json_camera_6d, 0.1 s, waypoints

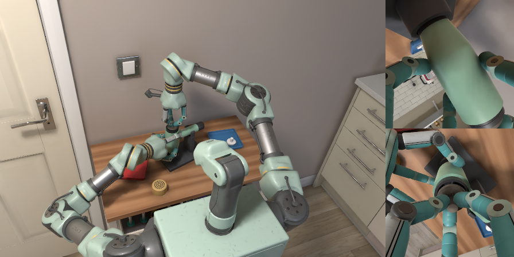R -75 -21 1240, -6 76 65, 63 -48 61, 6, tips 0 -8 146, 12 7 146, -9 5 146. L -74 52 1287, 56 -18 81, -77 -47 43, 58, tips 0 46 147, 26 -17 146, -29 -17 146. Base. Camera 1821, 6 -75 -66
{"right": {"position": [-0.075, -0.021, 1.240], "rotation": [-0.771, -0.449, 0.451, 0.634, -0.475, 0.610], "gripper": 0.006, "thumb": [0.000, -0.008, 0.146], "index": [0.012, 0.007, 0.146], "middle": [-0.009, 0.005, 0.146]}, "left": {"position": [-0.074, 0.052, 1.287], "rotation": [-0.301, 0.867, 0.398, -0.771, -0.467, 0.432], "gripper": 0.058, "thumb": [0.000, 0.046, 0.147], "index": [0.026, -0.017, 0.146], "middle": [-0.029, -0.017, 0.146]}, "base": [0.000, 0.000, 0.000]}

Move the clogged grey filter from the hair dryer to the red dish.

{"right": {"position": [-0.073, -0.028, 1.234], "rotation": [-0.779, -0.443, 0.443, 0.624, -0.483, 0.614], "gripper": 0.000, "thumb": [0.000, 0.000, 0.141], "index": [-0.002, -0.001, 0.139], "middle": [0.004, -0.002, 0.138]}, "left": {"position": [-0.075, 0.052, 1.288], "rotation": [-0.288, 0.872, 0.395, -0.775, -0.455, 0.439], "gripper": 0.043, "thumb": [0.000, 0.025, 0.142], "index": [0.019, 0.000, 0.141], "middle": [-0.024, -0.003, 0.142]}, "base": [0.000, 0.000, 0.000]}
